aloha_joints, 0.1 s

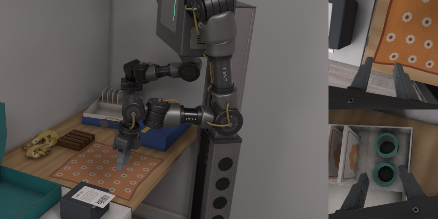R joints -26 3 28 105 39 -70 35, 150 -570 841, -5 -46 -89, -99 13 -1, 52. L joints -18 -1 -6 119 -3 -93 -27, 311 206 883, 12 -5 -99, -57 -82 -2, 36. Torso joints 945. Base. Camera 516 1399 1560, -25 -90 -36, -97 24 7
[-0.322, -0.014, -0.106, 2.074, -0.048, -1.631, -0.464, 0.33, -0.454, 0.050, 0.491, 1.834, 0.686, -1.227, 0.617, 0.47, 0.945, 0.000, 0.000, 0.000]

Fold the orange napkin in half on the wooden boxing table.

[-0.268, -0.012, -0.127, 2.020, -0.127, -1.632, -0.640, 0.33, -0.517, 0.144, 0.355, 1.927, 0.849, -1.331, 0.572, 0.33, 0.945, 0.000, 0.000, 0.000]
